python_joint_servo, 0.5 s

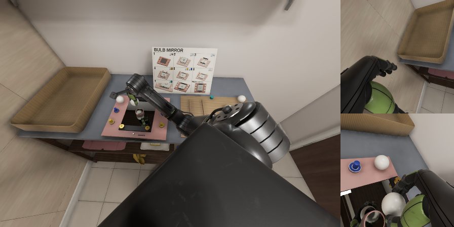R joints 27 13 -14 102 5 -91 24, 546 -207 107, 0 0 -100, 99 -16 0, 41, tips 15 19 124, 24 74 125, 7 75 125, -10 42 56, -22 41 51. L joints 114 62 -73 111 86 -97 48, 442 274 450, 0 0 -100, -100 0 0, 96, tips 15 12 123, 21 -106 124, 4 -106 125, -13 -107 122, -28 -104 102. Torso joints 462. Base. Head -44 55. Camera 75 -49 620, 41 -40 -82, -69 -72 0
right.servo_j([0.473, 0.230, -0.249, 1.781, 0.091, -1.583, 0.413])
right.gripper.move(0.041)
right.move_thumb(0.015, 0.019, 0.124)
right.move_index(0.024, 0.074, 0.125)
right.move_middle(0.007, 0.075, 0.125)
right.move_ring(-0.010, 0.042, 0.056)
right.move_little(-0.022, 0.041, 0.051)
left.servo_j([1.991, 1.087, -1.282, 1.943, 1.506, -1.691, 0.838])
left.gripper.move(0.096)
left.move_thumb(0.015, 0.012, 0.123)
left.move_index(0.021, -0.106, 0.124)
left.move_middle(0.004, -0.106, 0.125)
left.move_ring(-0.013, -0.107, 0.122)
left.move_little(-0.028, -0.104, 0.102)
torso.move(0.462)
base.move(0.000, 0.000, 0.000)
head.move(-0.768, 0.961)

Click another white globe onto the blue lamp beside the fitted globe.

right.servo_j([0.761, 0.187, -0.612, 1.386, 0.147, -1.424, 0.701])
right.gripper.move(0.026)
right.move_thumb(0.016, 0.041, 0.119)
right.move_index(0.023, 0.063, 0.123)
right.move_middle(0.006, 0.063, 0.122)
right.move_ring(-0.011, 0.042, 0.056)
right.move_little(-0.021, 0.041, 0.051)
left.servo_j([1.992, 1.088, -1.281, 1.946, 1.507, -1.691, 0.840])
head.move(-0.765, 0.961)
